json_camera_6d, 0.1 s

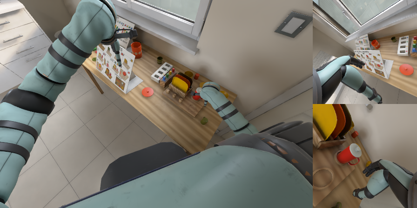R 321 -17 710, 14 63 76, 59 -67 45, 49, tips 13 9 105, 17 71 105, 3 70 105. L -160 -198 466, -2 51 86, 33 81 -48, 81, tips 13 10 103, 18 -89 104, 3 -89 105. Base. Camera 728, 2 -51 -86
{"right": {"position": [0.321, -0.017, 0.710], "rotation": [-0.796, -0.389, 0.464, 0.590, -0.671, 0.450], "gripper": 0.049, "thumb": [0.013, 0.009, 0.105], "index": [0.017, 0.071, 0.105], "middle": [0.003, 0.070, 0.105]}, "left": {"position": [-0.160, -0.198, 0.466], "rotation": [0.945, -0.273, 0.182, 0.328, 0.813, -0.481], "gripper": 0.081, "thumb": [0.013, 0.010, 0.103], "index": [0.018, -0.089, 0.104], "middle": [0.003, -0.089, 0.105]}, "base": [0.000, 0.000, 0.000]}

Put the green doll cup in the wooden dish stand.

{"right": {"position": [0.315, 0.031, 0.709], "rotation": [-0.635, -0.480, 0.606, 0.758, -0.541, 0.366], "gripper": 0.050, "thumb": [0.013, 0.008, 0.104], "index": [0.017, 0.071, 0.105], "middle": [0.003, 0.070, 0.105]}, "left": {"position": [-0.160, -0.198, 0.466], "rotation": [0.945, -0.273, 0.182, 0.328, 0.814, -0.480], "gripper": 0.081, "thumb": [0.013, 0.010, 0.103], "index": [0.018, -0.089, 0.104], "middle": [0.003, -0.089, 0.105]}, "base": [0.000, 0.000, 0.000]}
